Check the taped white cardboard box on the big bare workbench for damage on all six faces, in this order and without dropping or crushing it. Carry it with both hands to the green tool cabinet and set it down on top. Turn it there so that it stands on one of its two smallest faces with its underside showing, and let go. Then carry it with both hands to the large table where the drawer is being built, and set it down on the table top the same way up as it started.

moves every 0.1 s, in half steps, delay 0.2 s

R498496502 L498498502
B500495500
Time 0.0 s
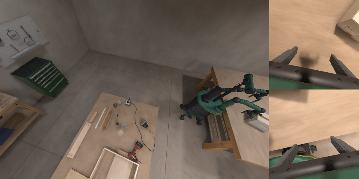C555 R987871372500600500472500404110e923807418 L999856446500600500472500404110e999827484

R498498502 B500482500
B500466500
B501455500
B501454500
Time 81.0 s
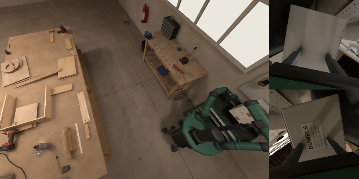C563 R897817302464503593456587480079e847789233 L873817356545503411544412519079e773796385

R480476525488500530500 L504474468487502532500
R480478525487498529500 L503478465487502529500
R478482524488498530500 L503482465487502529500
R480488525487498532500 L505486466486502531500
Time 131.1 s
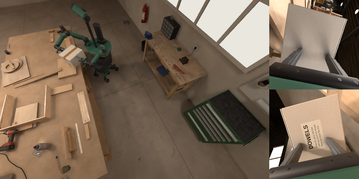C563 R220820578585501447499600501080e210791672 L271820549410499544501400499079e371800585

B496491484
B496491484
B496492485
B497493486
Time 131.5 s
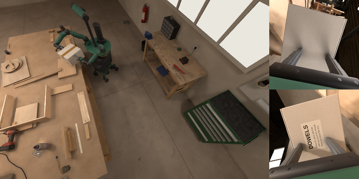C563 R212820586582501442499600501080e207791680 L262819555413499549501400499079e363800586

B497493488
B497494490
B498495492
B499497495
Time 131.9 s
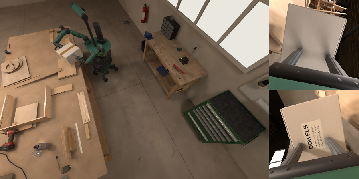C563 R206820593579501439499600501080e205791687 L255819560415499552501400499079e358800587

B499499497
hold
B500498498
B499496495
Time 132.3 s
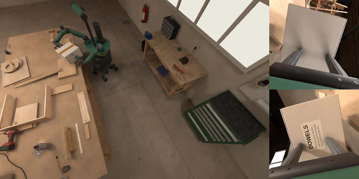C563 R204820596578501438499600501080e205791689 L252819562416499554500400499079e356800587

B498495492
B497494490
B497493488
B497493486
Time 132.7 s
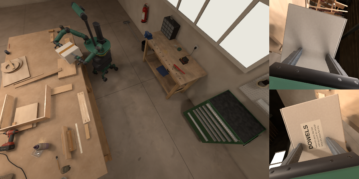C563 R202820599577501437499600501080e203791693 L249820564417499555501400499079e352800588

B496492485
B496491485
B496491484
B496491484
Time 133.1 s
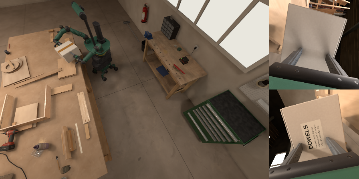C563 R196820607575501433499600501080e202791702 L242820571419499559501400499079e346800589

B496491485
B497492486
B497493487
B497494489
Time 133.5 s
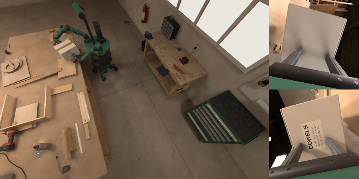C563 R189820617571501430499600501080e200791710 L234819578422499562500400499079e339800591

B498495492
B499497494
B499498496
hold
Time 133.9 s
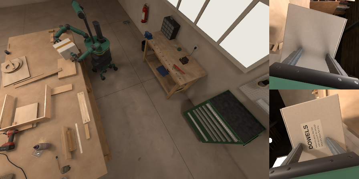C563 R186820623569501428499600501080e199791715 L229819583424499565500400499079e335800593

B499499498
B499498496
B498496493
B498494491
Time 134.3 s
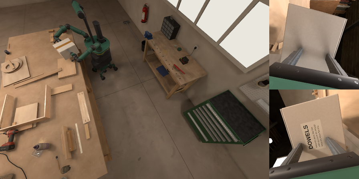C563 R185820624568501427499600501080e199791717 L228820584424499565500400498079e333800593

B497493489
B497492487
B496492485
B496492484
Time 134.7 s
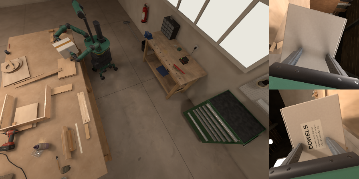C563 R182820631566501425499600501080e198791724 L223820589426499568500400498079e328800595

B496491484
B496491484
B496491485
B497492486
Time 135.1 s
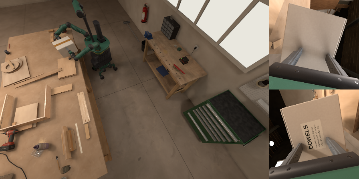C563 R177820641562501422499600501080e198791733 L216819597430499571500400499079e321800598

B497493487
B497494489
B497494491
B498496493
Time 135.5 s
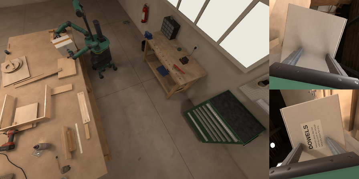C563 R172820650559501419500600501080e198791740 L210819605433499574500400499079e316800601

B499498495
hold
B500499499
B499498497
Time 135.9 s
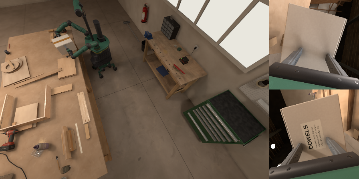C563 R171820654557501418500600501080e198791743 L207819608434499575500400499079e314800602

B498496494
B498494491
B498493489
B497493487
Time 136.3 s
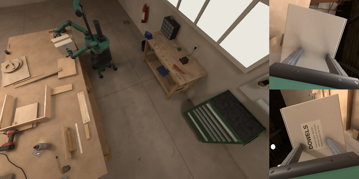C563 R170820656556501417499600501080e198791747 L206820610435499576500400498079e311800603

B496492486
B496491485
B496491484
B496491484
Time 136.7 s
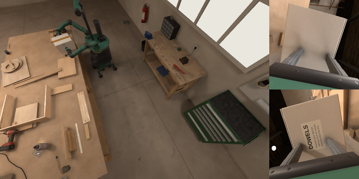C563 R166820666553501415499600501080e198791755 L200820618439499579500400498079e305800607

B496491484
B496492485
B497493487
B497493488
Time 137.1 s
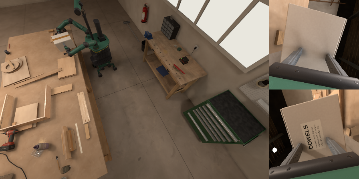C563 R163820677549501413500600501080e200791764 L194819627443499582500400499079e299800611

B497494490
B498496493
B499498495
hold
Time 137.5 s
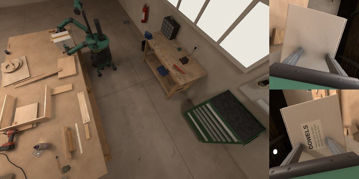C563 R161820685546501411500600501080e200791769 L191819634445499584500400499079e295800613

B500499498
B499497496
B498495493
B497494490
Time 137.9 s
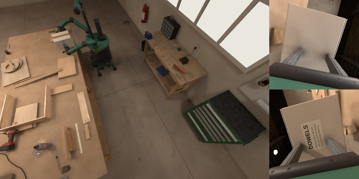C563 R161820686545501411500600501080e201791771 L190820635446499584500400498079e294800614

B497493487
B497492485
B496491485
B496492486
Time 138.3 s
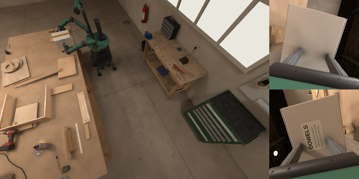C563 R159820694542501409500600501080e202791778 L187819642449499586500400498079e289800618

B497492486
B497493488
B497495491
B498497493
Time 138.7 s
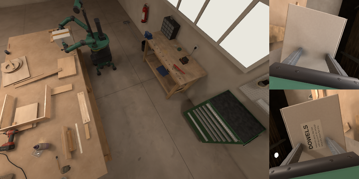C563 R157820705538501407500600501080e204791786 L182819651453499588500400499079e284800622

hold
hold
hold
hold
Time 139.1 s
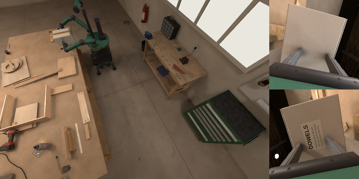C563 R157820708536501407500600501080e205791788 L181819655454499589500400499079e283800623

hold
hold
hold
hold
hold
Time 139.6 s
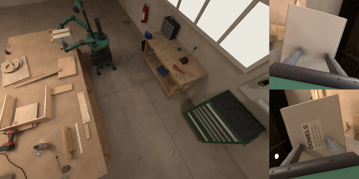C563 R157820708536501407500600501080e205791788 L181819654454499589500400499079e283800623

hold
B502500500
B511500500
B525500500
B539500500
B549501500
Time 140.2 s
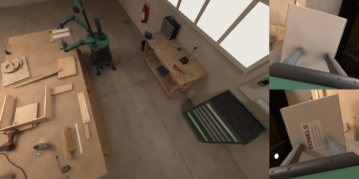C563 R153819706536501407499600501080e200791786 L178818653454499589500400499079e278800621

B555501500
B557500500
B554500500
B548500500
